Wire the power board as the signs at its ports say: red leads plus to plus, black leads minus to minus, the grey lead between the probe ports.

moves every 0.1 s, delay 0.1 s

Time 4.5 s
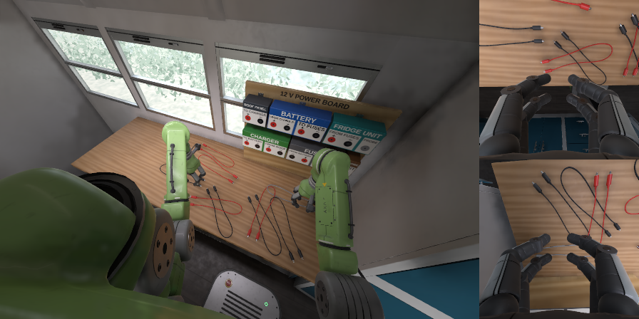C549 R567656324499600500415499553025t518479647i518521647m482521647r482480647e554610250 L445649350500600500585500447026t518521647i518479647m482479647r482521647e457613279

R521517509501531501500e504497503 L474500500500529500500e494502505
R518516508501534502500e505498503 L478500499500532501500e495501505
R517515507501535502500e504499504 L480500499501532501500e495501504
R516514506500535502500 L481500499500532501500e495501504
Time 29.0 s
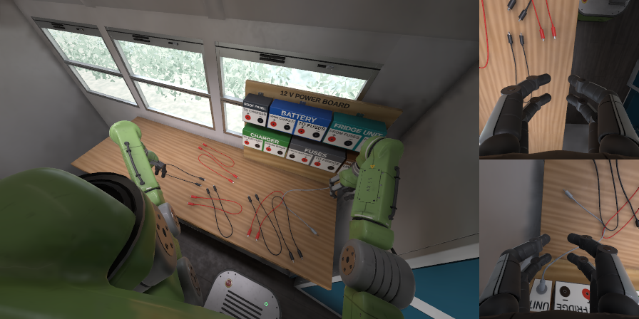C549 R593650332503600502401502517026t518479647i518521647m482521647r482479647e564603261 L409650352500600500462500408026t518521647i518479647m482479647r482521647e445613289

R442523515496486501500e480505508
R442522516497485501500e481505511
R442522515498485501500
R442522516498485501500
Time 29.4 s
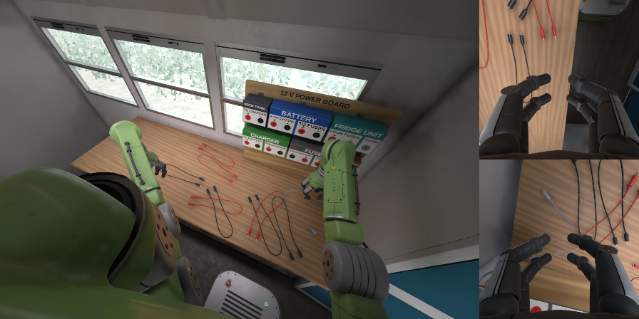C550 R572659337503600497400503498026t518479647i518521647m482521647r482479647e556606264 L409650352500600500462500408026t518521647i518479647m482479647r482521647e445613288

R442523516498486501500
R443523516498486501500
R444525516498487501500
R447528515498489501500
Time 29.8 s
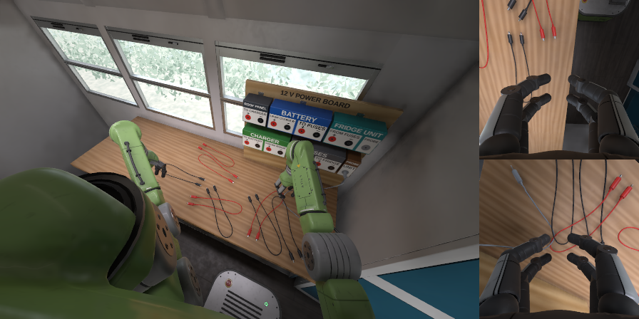C549 R547669345503600493403502478026t518479647i518521647m482521647r482479647e547608273 L409649352500600500462500408026t518521647i518479647m482479647r482521647e445613288

R455530513499491501500
R463530510500493501500e483502517
R473528507501496501500
R481524505
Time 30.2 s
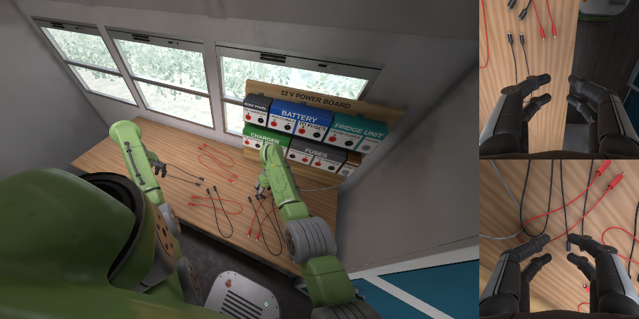C550 R528682350504599491406501466026t518479647i518521647m482521647r482479647e540609280 L409649351500600500462500408026t518521647i518479647m482479647r482521647e445613288

R488518503
R493512502501500501500
R497506500
hold
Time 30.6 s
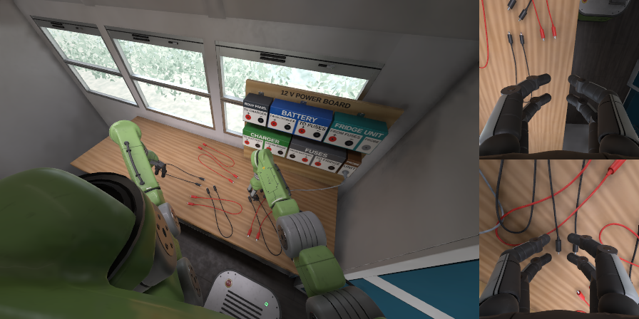C550 R524688351504600492406500465026t518479647i518521647m482521647r482479647e538610282 L409649351500600500462500408026t518521647i518479647m482479647r482521647e445613288

R500500499
hold
hold
hold
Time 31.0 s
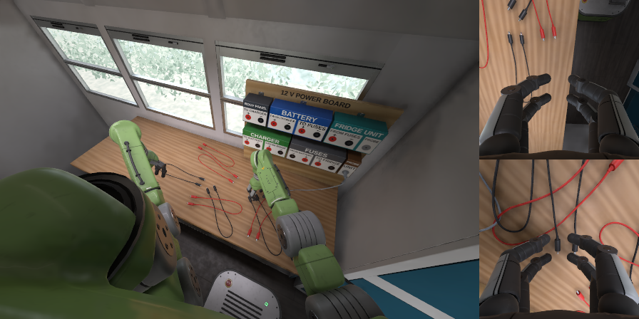C550 R524689351503600492406500465026t518479647i518521647m482521647r482479647e538610282 L409649351500600500462500408026t518521647i518479647m482479647r482521647e445613288

hold
R501499498
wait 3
R502506498499500500500
R503512498498501499500
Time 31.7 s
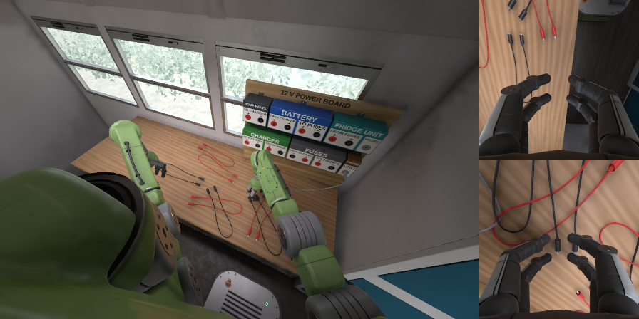C550 R524689351503600492406500465026t518479647i518521647m482521647r482479647e538610283 L409649351500600500462500408026t518521647i518479647m482479647r482521647e445613288

R503515498497501499500
R502514498498501499500
R502515498
R501515498500500500500
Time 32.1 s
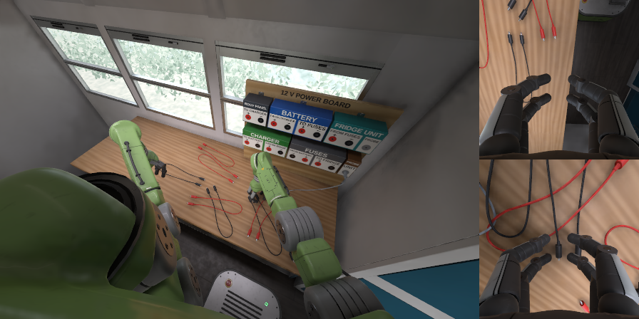C550 R525695351505599488406500467026t518479647i518521647m482521647r482479647e537610286 L409649351500600500462500408026t518521647i518479647m482479647r482521647e445613288

R501512499
R501508498500500500500t500503500i500497500m500497500r500503500
R501504499t500506500i500495500m500494500r500506500
R500502499i500495500e500504501 Le499499501
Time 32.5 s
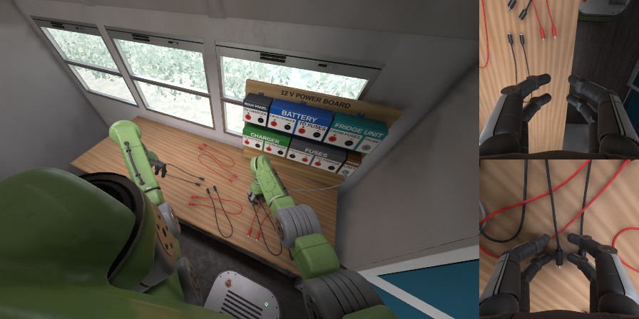C550 R526700351505599487406500467023t518481647i518520647m482520647r482480647e537611287 L409649351500600500462500408026t518521647i518479647m482479647r482521647e445613288

Rt500506500i500495500m500494500r500506500
R500501498t500506500i500495500m500494500r500506500
Rt500506500i500495500m500494500r500506500
R501502498t500506500i500495500m500499500r500501500
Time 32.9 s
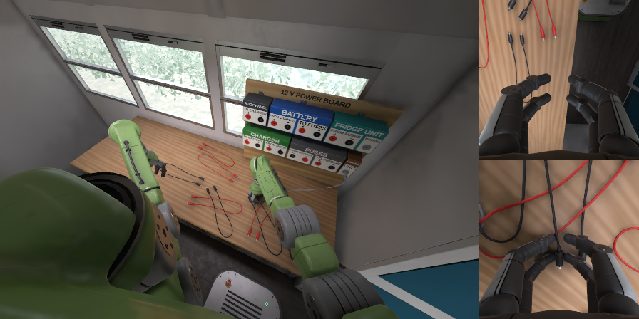C549 R525700351504599488406500467007t518490647i518513647m482513647r482486647e537611287 L409649352500600500462500408026t518521647i518479647m482479647r482521647e445612288

Rt500506500i500495500
R501503498i500495500
R501504498t500506500i500495500
Rt500506500i500494500
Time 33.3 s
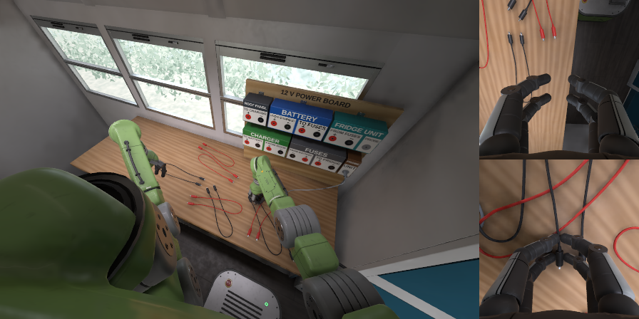C549 R525700352504599488406500467000t518495648i518508647m482514647r482487647e537611288 L409649352500600500462500408026t518521647i518479647m482479647r482521647e445612288

R501505497501500500500t500505499i500493499m500499500
R501507497502500501500i500491499
R501508496503500501500t500514493i500481491m500484494r500516494
R502508496503500501500t500528482i500462473m500465479r500535479
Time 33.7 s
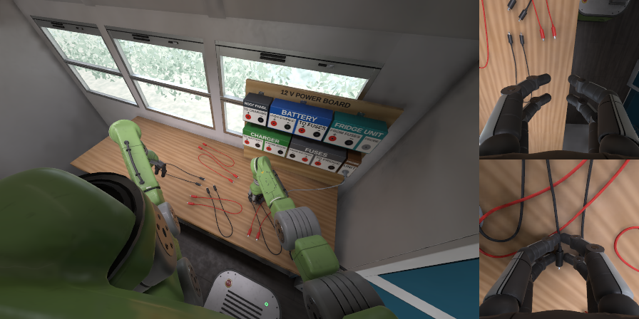C549 R525700352503600491406500467000t518496648i518507649m482513646r482487646e538614285 L409649352500600500462500408026t518521647i518479647m482479647r482521647e445612289

R501508496502500501500t500539468i500449451m500451460r500549460
Rt500542464i500447444m500448453r500552453
Rm500449454
Rr500551454
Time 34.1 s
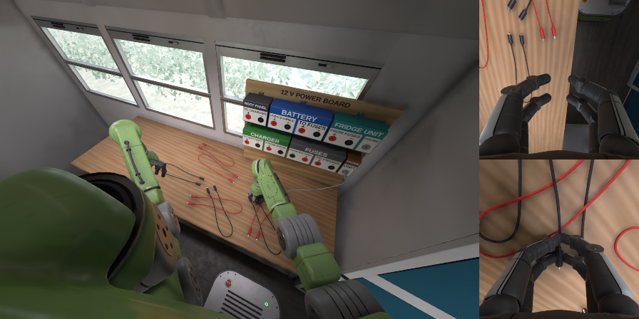C549 R525701352502600494406500467000t518498647i518507648m482511645r482489645e539616283 L409649352500600500462500408026t518521647i518479647m482479647r482521647e445612289

R502506497
R502501497
R502495497
R501489497
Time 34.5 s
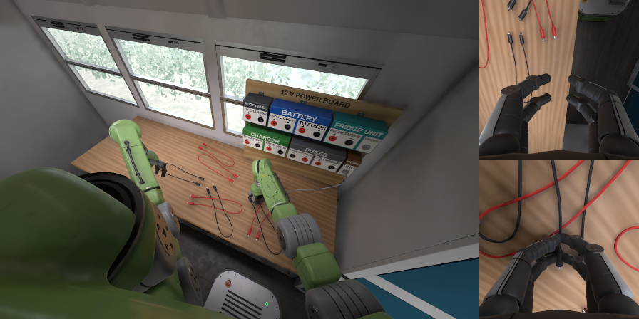C550 R526700351502600493406500467000t518498647i518507648m482511645r482489645e539616282 L410649352500600500462500408026t518521647i518479647m482479647r482521647e445612288

R501484498
R500488497 L500498497500500500500
hold
R500498499
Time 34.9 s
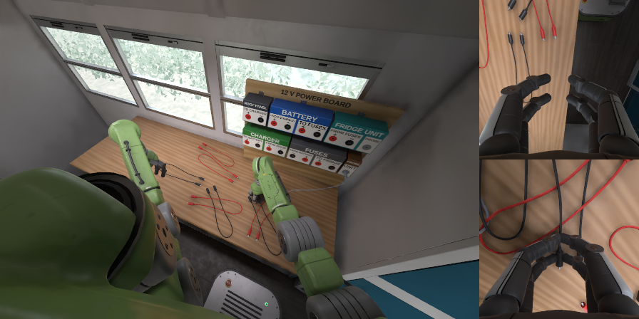C549 R525696350502600494406500467000t518498647i518507648m482511645r482489645e539616281 L409649351500600500462500408026t518521647i518479647m482479647r482521647e445612288

hold
hold
hold
L501499498
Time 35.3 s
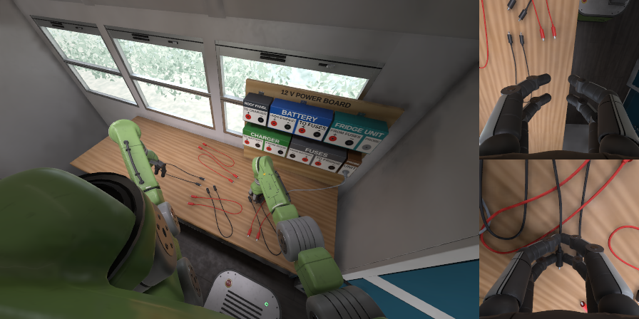C550 R525696351502600494406500467000t518498647i518507648m482511645r482489645e539615280 L409649351500600500462500408026t518521647i518479647m482479647r482521647e445612288

R501496498
R503489498
R505479498
R507469498500502500500
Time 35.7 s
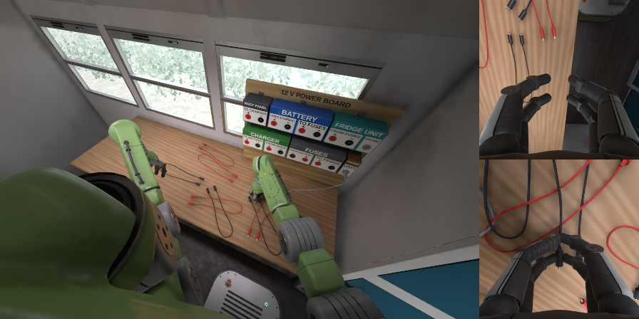C550 R527690350502600494406500467000t518498647i518507648m482511645r482489645e539615279 L409649351500600500462500408026t518521647i518479647m482479647r482521647e445612288

R511459497501505500500
R517450495501508499500
R525448492501511499500
R533452490501514500500
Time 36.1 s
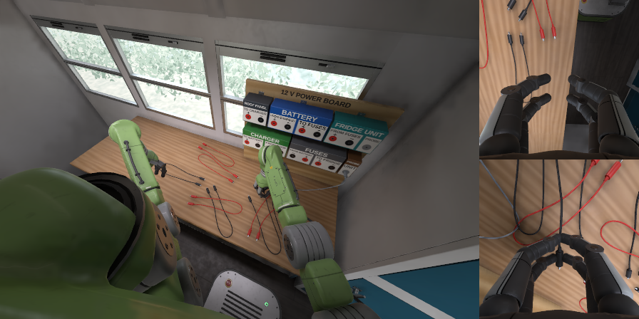C550 R533673349502600496403501477000t518498647i518507648m482511645r482489645e543611275 L409649351500600500462500408026t518521647i518479647m482479647r482521647e445612288

R542462487501515500500
R550470485502517499500
R555477483502518499500
R558480483502518500500
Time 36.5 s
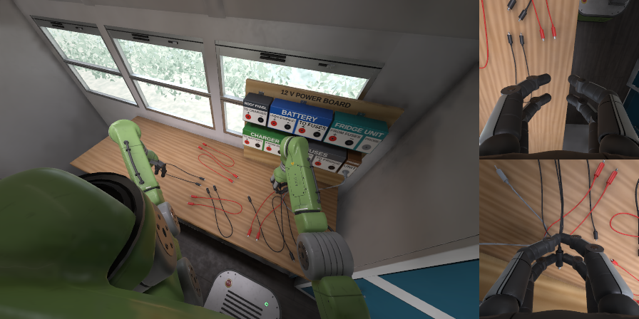C550 R552660344501600499400501500000t518498647i518507648m482511645r482489645e551610268 L409649351500600500462500408026t518521647i518479647m482479647r482521647e445612288

R559481482501518500500
R559481482501517500500
R558483485502516500500
R557485490502514499500
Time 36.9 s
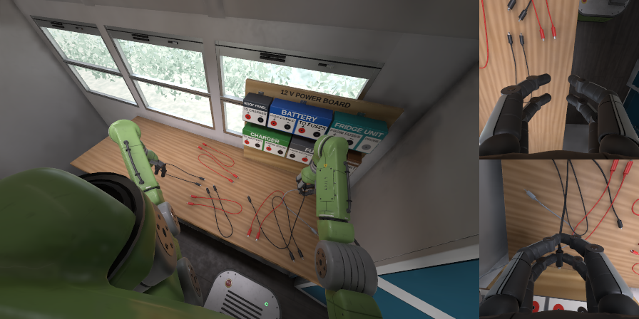C549 R576652338500600502403500524000t518498647i518507648m482511645r482489645e559608263 L409649352500600500462500408026t518521647i518479647m482479647r482521647e445612288

R552489500501511499500
R544493512500508500500
R533498520500505500500
R522501523
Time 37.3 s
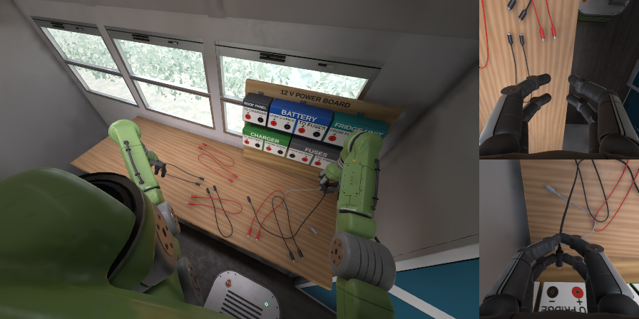C549 R595649343501600502407500537000t518498647i518507648m482511645r482489645e568605270 L409649352500600500462500408026t518521647i518479647m482479647r482521647e445612288

R513502520
R507501514
R503500507
R501500502
